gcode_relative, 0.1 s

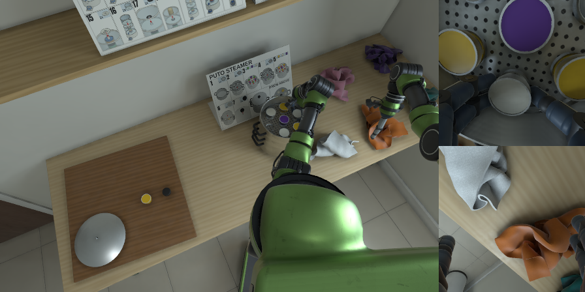R 696 -173 180, 7 1 -100, 100 0 7, 126, tips 0 -75 146, 12 74 147, -12 74 147. L 678 142 167, -8 -8 -99, 74 66 -11, 33, tips 0 25 145, 12 -25 146, -12 -24 146. Base. Camera 13 306 1131, 41 13 -90, 21 -98 -5

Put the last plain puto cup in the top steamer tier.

T2 G91 G1 X0.0 Y0.0 Z0.0 A0.0 B0.0 C0.0 S18.8
T2 M100 (thumb) 0.0 4.0 1.0
T2 M100 (index) 0.0 -3.0 0.5
T2 M100 (middle) 0.0 -3.0 1.0
